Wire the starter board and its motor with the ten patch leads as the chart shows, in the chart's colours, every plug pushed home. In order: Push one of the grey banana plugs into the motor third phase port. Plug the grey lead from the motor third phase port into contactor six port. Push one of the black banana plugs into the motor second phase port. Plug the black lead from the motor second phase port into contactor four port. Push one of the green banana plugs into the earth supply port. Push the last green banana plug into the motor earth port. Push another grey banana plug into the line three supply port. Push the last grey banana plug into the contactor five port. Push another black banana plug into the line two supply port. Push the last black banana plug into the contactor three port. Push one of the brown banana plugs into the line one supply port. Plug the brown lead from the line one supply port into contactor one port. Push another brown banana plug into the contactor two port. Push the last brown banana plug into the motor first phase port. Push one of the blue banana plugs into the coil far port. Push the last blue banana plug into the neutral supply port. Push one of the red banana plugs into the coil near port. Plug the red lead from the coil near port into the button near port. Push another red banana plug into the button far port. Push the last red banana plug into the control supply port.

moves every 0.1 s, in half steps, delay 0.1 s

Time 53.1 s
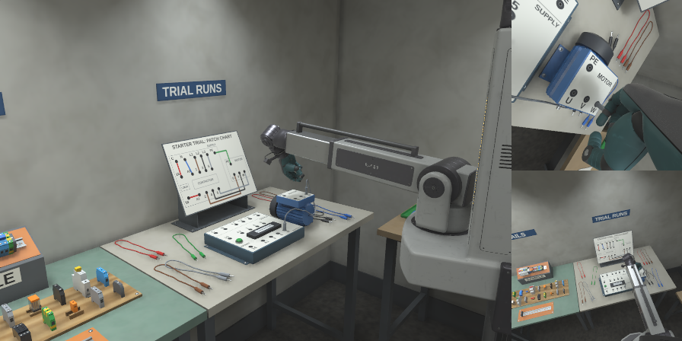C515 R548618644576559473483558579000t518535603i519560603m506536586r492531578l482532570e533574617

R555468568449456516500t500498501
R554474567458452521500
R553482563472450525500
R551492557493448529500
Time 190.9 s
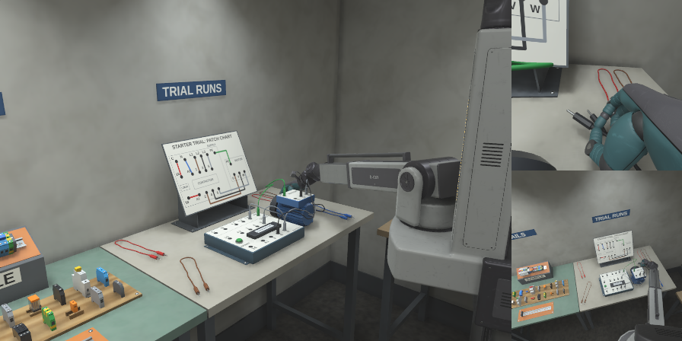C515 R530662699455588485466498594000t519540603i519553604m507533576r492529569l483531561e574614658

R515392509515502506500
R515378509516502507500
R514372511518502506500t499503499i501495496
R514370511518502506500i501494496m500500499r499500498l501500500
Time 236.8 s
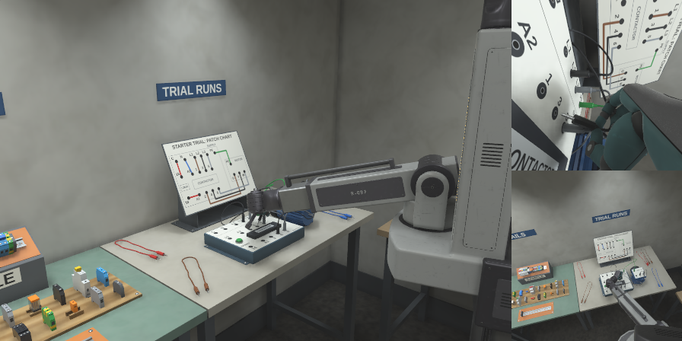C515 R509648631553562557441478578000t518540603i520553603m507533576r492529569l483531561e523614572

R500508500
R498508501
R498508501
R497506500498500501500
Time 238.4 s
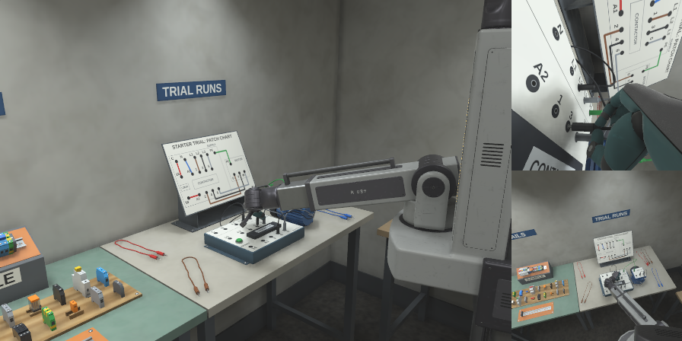C515 R504650626547572551443481580000t516540603i520552602m507533574r492529567l483530560e521612570

R500510503m500500497
R498510501
hold
R500506500i498495497
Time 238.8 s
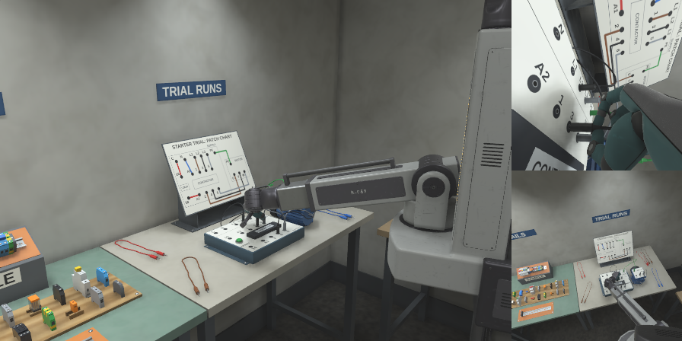C515 R503651626547572551443481580000t516541602i523552601m507533570r492529565l483531557e521612570

Rr499500498
hold
R500504500500500500500
Rt502502499i499497498m500500502r500500499l501500502
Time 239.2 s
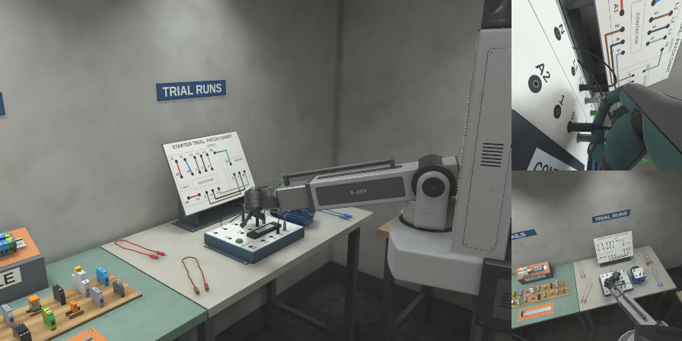C515 R503651626547572551443481580000t516542602i522552601m507533570r492529564l483531557e521612570

Rm500500504r500500501l501500503
Rm500501505r500500502l501500504
Ri499496498
R500506500t502503499m500501503r499500502l501500503
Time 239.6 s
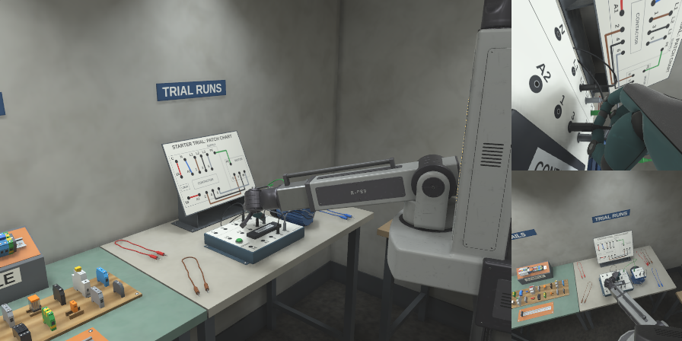C515 R503651626547572551443481580000t516542603i522552602m507532573r492529566l483531559e521612570

R499510498t502504498i500495497m500500503l500500503
R499514498i501494497r499500501
R498516501t502505497i501494496
R498520501i501493496
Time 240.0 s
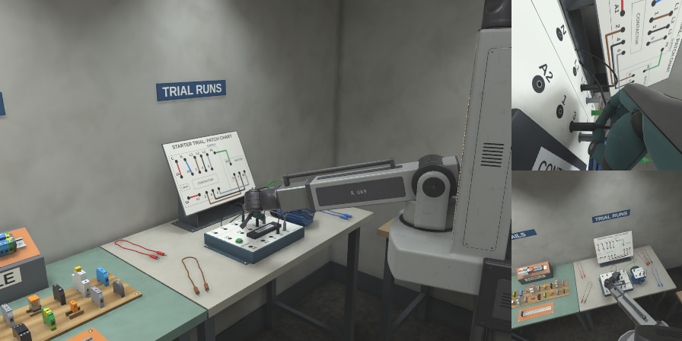C515 R503651625547572551443480580000t516542602i520552601m507533576r492529569l482531562e521613570

R499524498t503506497
R499522498r500500499
Rt503507497i501492496r500500498l501500500
Ri501491496m500500499
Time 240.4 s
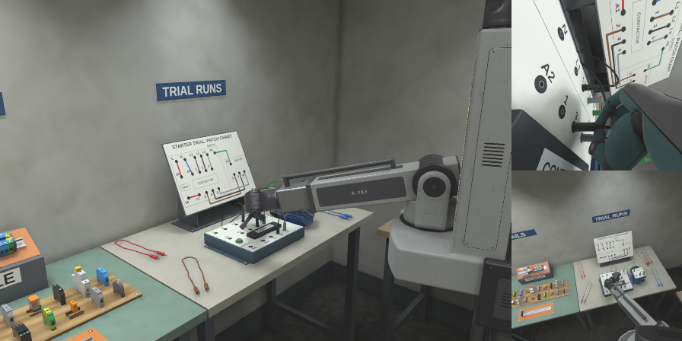C515 R503652626547572551444480580000t515543601i521552600m507533577r491529569l482531562e520614570

Rt504508496i502491495r500500497
Ri502490495m500500498l501500499
R500512500t503506497i501493496m499500500r500500499l501500501
R501498502t503498501i500502501m499500505r500501503l501501502
R501492502t502489503i498512504m500502506r500502506l500502509
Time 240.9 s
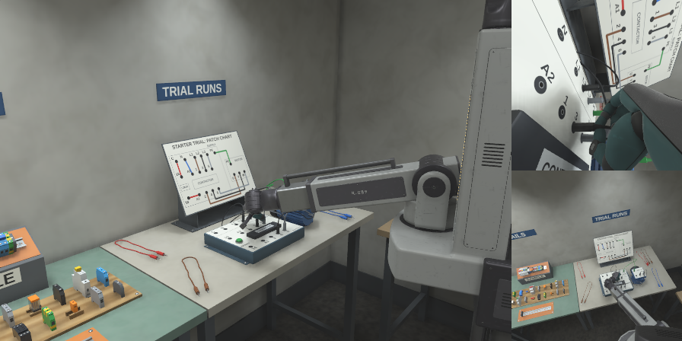C515 R503652626546573550444480580000t515543602i520552601m507533576r492529568l482530561e520613570

Rt502487503i498515504m500503509r499502506
R501496502t500488502i497514503m500502505r499501503
R500498503t501493501i499506501m500502506r500500502l500501504
R500498503t500497499m500502506r500500502l500501502
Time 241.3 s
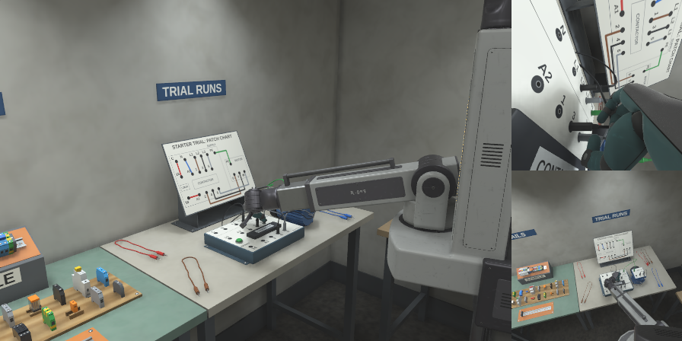C515 R503651625547572551443481580007t517530605i518567605m506535584r491532576l482532568e521612570

R498498501t501500499m499503506
R496492498i500499500m499502505r500500501l501500501
R493484495
R491476495m500500501
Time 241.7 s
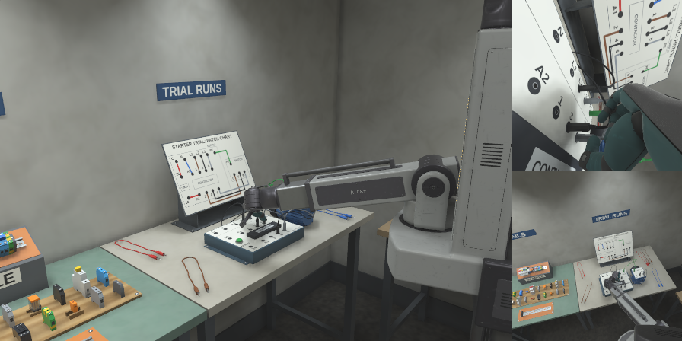C515 R503649625547572551443481580009t518529604i518567605m506538590r491532578l482532570e520612569

R488468492m500499497
R482464478497498500500t500503500i500497500
R474460462497496500500t500502499i500498499m500499497
R465470444488486502500t500507498i501493497m501498496r500499497l501500498
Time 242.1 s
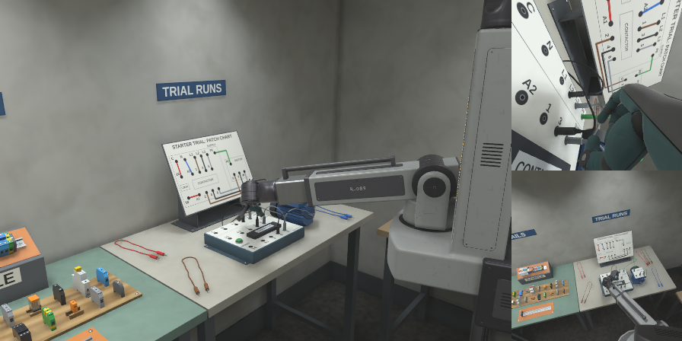C515 R500642621547572551443481580006t518530604i518565605m506537588r492532578l482532570e519606567

R458488426474470503500t499502501i500498500m500500499r499500500l500500501
R458502416466458502500t500501500i500497499r500500499l501500500
R458508413461452503500t500507498i501492497m500499497r500499497l501500498
R458512416457452504500t500500501i500501501m500500501r500500501l501501501
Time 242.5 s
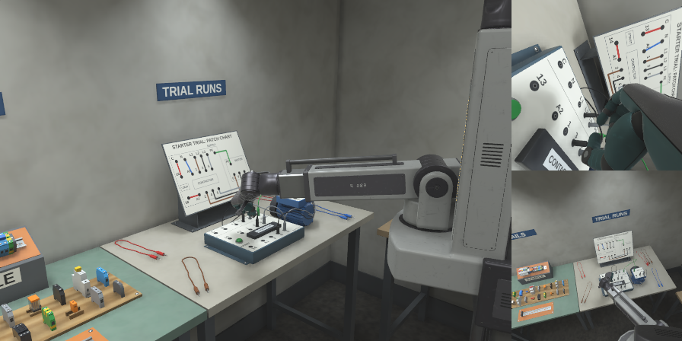C515 R491640604535582546425495566001t518533603i518561604m506536586r491531577l482532570e520597559

R458514416457452504500t500499501r500500501
R456516417457450504500
R456518417455450505500l500500501
R457518419455450505500t500499500
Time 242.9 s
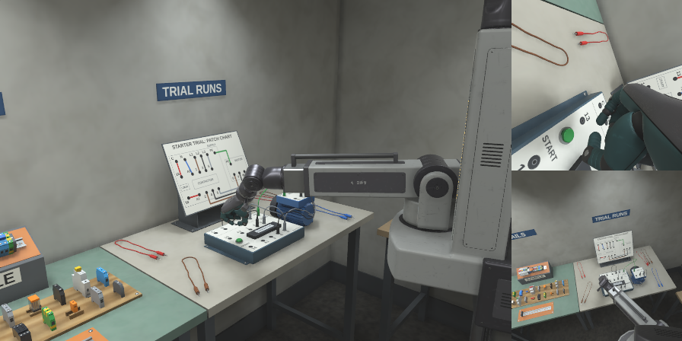C515 R482643587521593531408508539000t518534604i519562605m506536587r491531578l482532570e522592557

R457520419457450507500
R456522420455450505500
R456522420455452505500
R456524423455452505500
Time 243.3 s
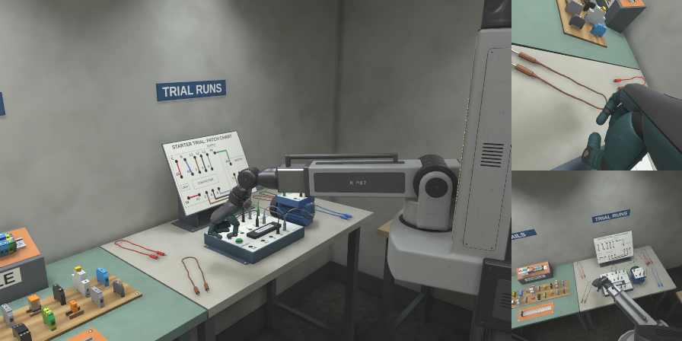C515 R472648566511599504401511495001t518533604i518563605m506536587r491531578l481532571e519593561

R457528422457452504500
R459534427461458503500
R464536434470468504500
R474542449481480502500
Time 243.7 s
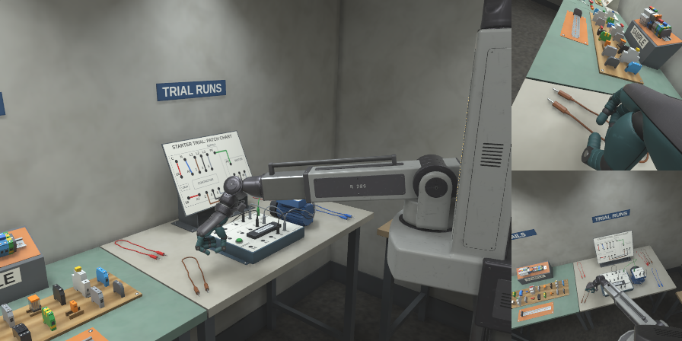C515 R464653550511598483407504464001t518533604i518563605m506536587r491531578l481532571e507601565

R486544470490492500500
R494536487
R497516497498500501500
hold
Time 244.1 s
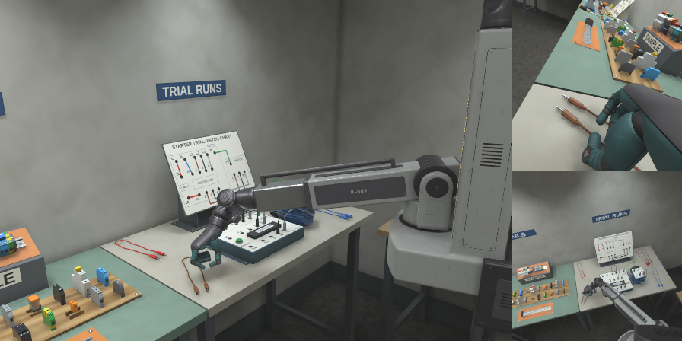C515 R460662542512596475410500456001t518533604i518563605m506536587r491531578l481532571e501610563

hold
R499506493500508500500
R499514483500516500500
R496516480500518500500
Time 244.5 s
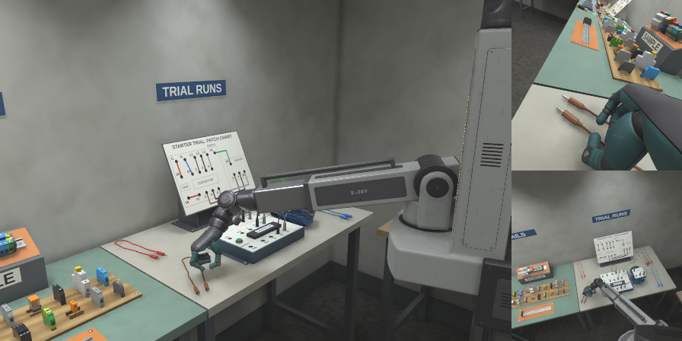C515 R460663540511596475409500459001t518533604i518563605m506536587r491531578l481532571e502611562

R496514483500518500500
R498516481500516500500
R498516481501514502500
R497518487
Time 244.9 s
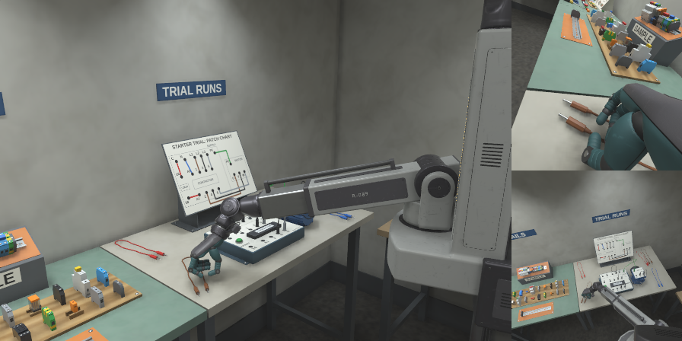C515 R459666536508596474404500471001t518533604i518563605m506536587r491531578l481532571e504614556

R499520493500504500500
R500520497
R501518502
R500518503
